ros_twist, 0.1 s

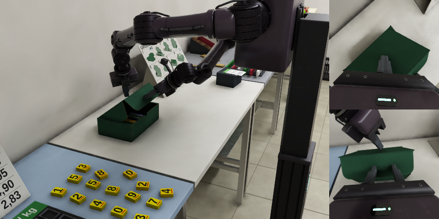R 516 -4 165, 81 -1 -59, -1 -100 0, 44. L 626 8 154, 13 -35 -93, -74 -66 15, 0. Base. Camera -213 1346 783, 40 -82 -41, -90 -44 0

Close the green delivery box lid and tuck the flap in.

right_twist: {linear: {x: -0.001, y: -0.005, z: -0.024}, angular: {x: 0.00, y: 0.00, z: 0.08}}
right_gripper: {position: 0.044}
left_twist: {linear: {x: 0.041, y: -0.002, z: -0.029}, angular: {x: 0.00, y: 0.00, z: 0.00}}
left_gripper: {position: 0.001}
cmd_vel: {linear: {x: 0.000, y: 0.000}, angular: {z: 0.00}}
